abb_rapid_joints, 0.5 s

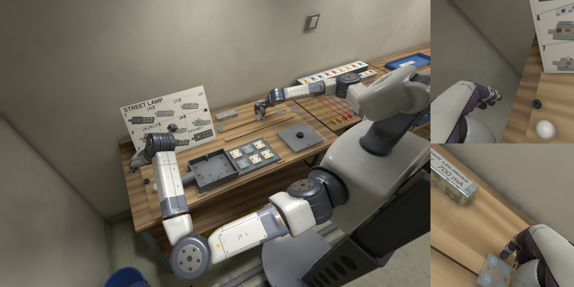R joints 86 41 -100 92 -131 64 -104, 654 -208 33, 0 0 -100, 98 -20 0, 30, tips 15 16 125, 15 79 126, 7 43 74, -10 40 66, -22 39 60. L joints 52 74 -31 100 55 -89 47, 542 512 201, 0 0 -100, -83 -55 0, 96, tips 15 12 123, 21 -106 124, 4 -106 125, -13 -107 122, -28 -104 102. Torso joints 641. Base. Camera -17 581 854, 57 -39 -72, -59 -80 -4
T_ROB_R: MoveAbsJ [85.7,41.0,-99.8,91.9,-130.8,64.3,-104.1], vmax, fine, tool0;
T_ROB_R: g_MoveTo 30.5;
T_ROB_R: Set_thumb [15.4,15.6,124.7];
T_ROB_R: Set_index [14.9,78.6,125.6];
T_ROB_R: Set_middle [6.6,43.4,74.2];
T_ROB_R: Set_ring [-10.2,40.3,66.1];
T_ROB_R: Set_little [-21.6,39.1,59.6];
T_ROB_L: MoveAbsJ [51.8,73.8,-30.6,100.4,54.6,-89.2,47.4], vmax, fine, tool0;
T_ROB_L: g_MoveTo 96.0;
T_ROB_L: Set_thumb [15.0,12.0,123.1];
T_ROB_L: Set_index [21.1,-105.6,124.2];
T_ROB_L: Set_middle [4.0,-106.2,125.3];
T_ROB_L: Set_ring [-12.6,-106.9,121.5];
T_ROB_L: Set_little [-28.2,-104.4,102.2];
Set_torso [641.1];
Set_base [0.0,0.0,0.0];

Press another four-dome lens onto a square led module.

T_ROB_R: g_MoveTo 9.7;
T_ROB_R: Set_thumb [15.4,25.2,123.9];
T_ROB_R: Set_index [15.8,67.8,124.7];
T_ROB_R: Set_middle [6.6,43.4,71.2];
T_ROB_R: Set_ring [-10.2,40.3,63.1];
T_ROB_R: Set_little [-20.6,39.1,57.6];
Set_base [0.0,0.1,0.0];
